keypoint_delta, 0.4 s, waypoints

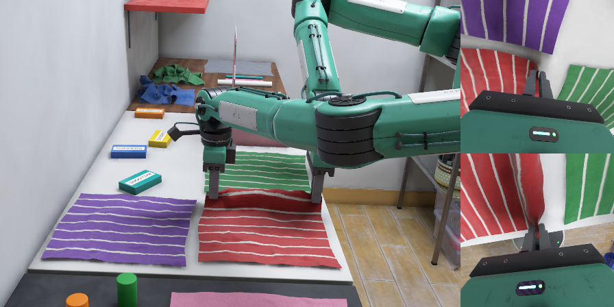R 218 528 1064, 0 100 0, 2 0 100, 8. L -15 530 1066, 0 100 0, 2 0 100, 8. Base. Camera 570, 2 38 93, 100 -4 0

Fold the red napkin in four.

R499470471501501505501501496 L498471472502500494502500503 B500500500
